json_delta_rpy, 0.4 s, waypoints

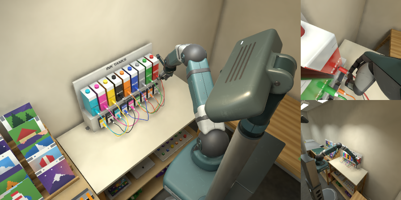R 617 -343 148, 45 39 -80, -8 -88 -48, 0, tips 16 36 106, 19 50 108, 7 44 64. Base. Camera -110 531 1197, 46 -50 -74, -73 -68 1

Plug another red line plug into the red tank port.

{"arm": {"position": {"x": 12.5, "y": -2.1, "z": 2.6}, "rotation": {"roll": -0.1, "pitch": -0.1, "yaw": 0.0}, "thumb": {"thumb_x": 2.8, "thumb_y": 11.6, "thumb_z": -5.6}, "index": {"index_x": 3.0, "index_y": -11.4, "index_z": -8.6}, "middle": {"middle_x": 0.0, "middle_y": 0.5, "middle_z": -0.4}}, "base": {"forward": 0.2, "left": 0.0, "turn_left": 0.0}}
